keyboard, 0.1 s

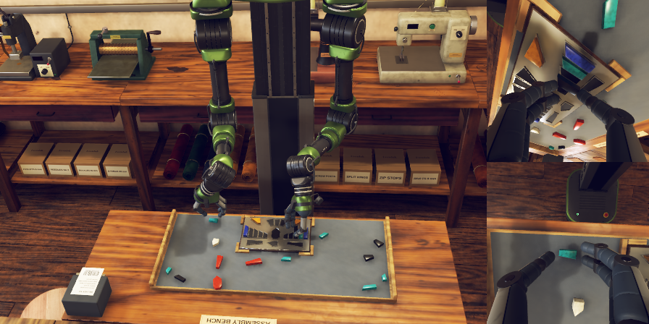R -216 1436 1578, 6 97 25, 100 -7 1, 39, tips 0 -28 146, 12 28 146, -12 28 147. L 77 1428 1463, -26 96 -4, 38 6 -92, 26, tips 0 22 145, 12 -23 146, -12 -20 146. Base. Camera 2356, -4 61 79, 100 7 0

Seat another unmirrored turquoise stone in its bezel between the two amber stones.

R> f6 L> f4 x15
